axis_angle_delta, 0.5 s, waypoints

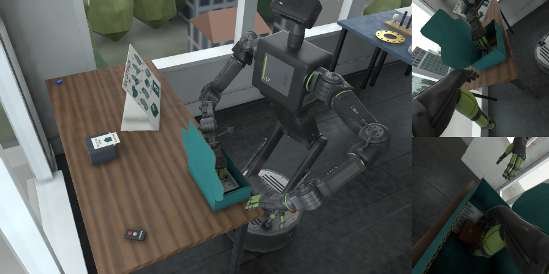R 468 77 30, 13 5 -99, 21 97 8, 48, tips 13 5 124, 21 68 125, 4 68 125, -13 65 122, -27 66 109. L 499 383 115, 17 -3 -99, -21 98 -6, 96, tips 15 17 120, 21 -110 121, 4 -111 123, -12 -111 119, -28 -108 100. Base. Camera 1146 803 1134, -48 -57 -66, -79 62 3

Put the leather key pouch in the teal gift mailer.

right position: 0.0 -0.1 -0.1; rotation: -0.26 0.95 -0.16 0.4; gripper: 6.4; thumb: 0.1 -0.7 0.0; index: 0.0 1.6 0.0; middle: 0.0 1.1 0.0; ring: 0.0 1.4 0.0; little: 0.0 1.3 0.0
left position: 0.0 0.0 0.0; thumb: 0.0 0.0 0.0; middle: 0.0 -0.1 0.0; ring: 0.0 0.1 0.0; little: 0.0 0.0 0.0
base: 0.0 0.0 0.0
